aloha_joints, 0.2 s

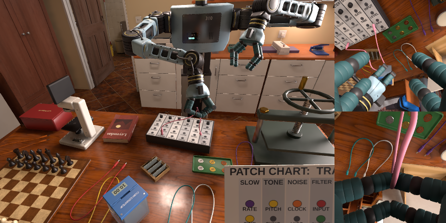R joints 81 23 -92 86 57 -66 -33, 599 -31 994, 49 12 -86, -24 97 0, 0, tips 19 -3 109, 19 6 109, -19 4 110, -19 -5 109. L joints 95 62 -78 127 -89 77 114, 439 139 1146, 32 -30 -90, 68 73 0, 48, tips 19 32 131, 19 -32 131, -19 -32 131, -19 32 131. Torso joints 773. Base. Camera 1154 -99 1402, -83 -8 -56, -7 100 -5
[1.655, 1.086, -1.364, 2.224, -1.548, 1.350, 1.983, 0.43, 0.019, 0.032, 0.131, 0.019, -0.032, 0.131, -0.019, -0.032, 0.131, -0.019, 0.032, 0.131, 1.420, 0.398, -1.606, 1.507, 0.997, -1.152, -0.576, 0.00, 0.019, -0.003, 0.109, 0.019, 0.006, 0.109, -0.019, 0.004, 0.110, -0.019, -0.005, 0.109, 0.773, 0.000, 0.000, 0.000]

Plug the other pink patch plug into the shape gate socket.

[1.655, 1.085, -1.365, 2.223, -1.549, 1.351, 1.983, 0.43, 0.019, 0.032, 0.131, 0.019, -0.032, 0.131, -0.019, -0.032, 0.131, -0.019, 0.032, 0.131, 1.463, 0.465, -1.568, 1.579, 1.067, -1.176, -0.673, 0.00, 0.019, 0.011, 0.096, 0.019, -0.014, 0.087, -0.019, -0.016, 0.087, -0.019, 0.015, 0.088, 0.773, 0.000, 0.000, 0.000]
